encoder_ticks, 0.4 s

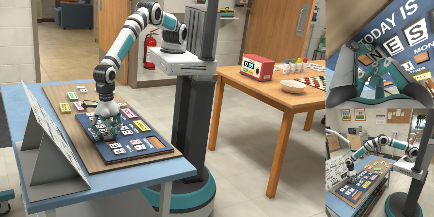R joints -46 63 65 7 54 -147, 515 501 48, -8 6 -100, -99 -15 7, 35, tips 0 -36 146, -20 7 93, 12 17 148, -11 17 148, 13 4 122. Torso joints 698. Base. Camera 769 1767 684, -33 -87 -37, -94 33 7
1529,2759,2783,2127,2661,377,35,0,-36,146,-20,7,93,12,17,148,-11,17,148,13,4,122,698,0,0,2048

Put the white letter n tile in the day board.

1505,2752,2800,2055,2635,444,21,0,-31,145,-20,7,93,9,9,144,-9,12,145,14,5,121,698,0,0,2048
